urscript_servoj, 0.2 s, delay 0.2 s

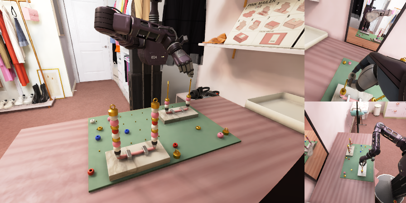R joints 108 38 -106 128 54 -67 120, 471 -12 216, 8 40 -91, 98 -19 0, 8, tips 13 24 104, 13 52 105, 6 38 53, -9 35 47, -18 35 43. Torso joints 660. Base. Camera 992 -434 370, -83 38 -41, 41 91 1
servoj([1.8815, 0.6630, -1.8442, 2.2423, 0.9391, -1.1773, 2.1030])
rq_move(228)
set_thumb([0.013, 0.024, 0.104])
set_index([0.013, 0.052, 0.105])
set_middle([0.006, 0.038, 0.053])
set_ring([-0.009, 0.035, 0.047])
set_little([-0.018, 0.035, 0.043])
set_torso([0.660])
set_base([0.000, 0.000, 0.0000])

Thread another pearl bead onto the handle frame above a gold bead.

servoj([1.8682, 0.6443, -1.8355, 2.2444, 0.9286, -1.1800, 2.1205])
rq_move(255)
set_thumb([0.014, 0.034, 0.101])
set_index([0.015, 0.042, 0.102])
set_base([0.000, 0.000, 0.0001])
